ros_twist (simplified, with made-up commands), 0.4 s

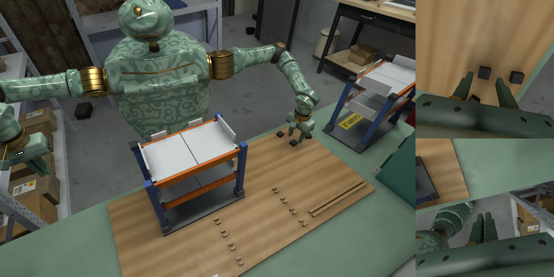R 392 -380 292, 0 0 -100, 25 -97 0, 4. L 243 553 60, 0 0 -100, -92 -39 0, 47. Base. Camera 883 43 813, -69 11 -71, 20 98 -5

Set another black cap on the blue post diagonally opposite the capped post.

right_twist: {linear: {x: 0.000, y: 0.000, z: 0.000}, angular: {x: 0.00, y: 0.00, z: 0.00}}
right_gripper: {position: 0.007}
left_twist: {linear: {x: 0.001, y: 0.002, z: -0.073}, angular: {x: -0.02, y: 0.01, z: 0.02}}
left_gripper: {position: 0.047}
cmd_vel: {linear: {x: 0.000, y: 0.000}, angular: {z: 0.000}}
